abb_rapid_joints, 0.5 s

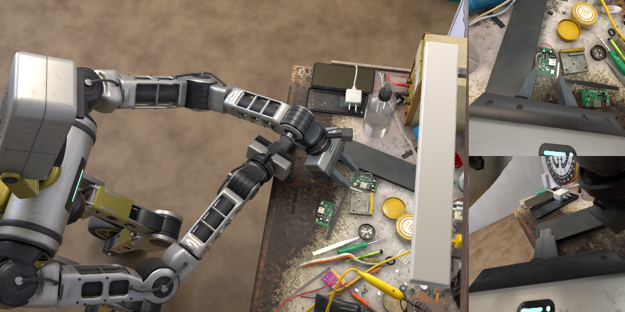R joints 54 -14 -64 58 -132 24 -6, 524 291 28, 42 85 -30, 90 -44 0, 0. L joints 55 27 -36 73 -137 68 7, 673 211 17, 64 -19 -74, -28 -96 0, 38. Torso joints 238. Camera 608 -409 1342, -15 42 -89, 98 19 -7
T_ROB_R: MoveAbsJ [54.2,-14.2,-64.0,58.2,-132.0,24.1,-6.2], vmax, fine, tool0;
T_ROB_R: g_MoveTo 0.0;
T_ROB_L: MoveAbsJ [54.9,26.8,-36.3,73.0,-137.4,67.8,6.8], vmax, fine, tool0;
T_ROB_L: g_MoveTo 38.0;
Set_torso [238.1];

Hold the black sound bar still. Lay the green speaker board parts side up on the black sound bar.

T_ROB_R: MoveAbsJ [54.1,-14.2,-64.2,57.9,-131.7,24.2,-6.3], vmax, fine, tool0;
T_ROB_L: MoveAbsJ [57.2,24.2,-37.1,67.2,-137.6,65.9,5.1], vmax, fine, tool0;
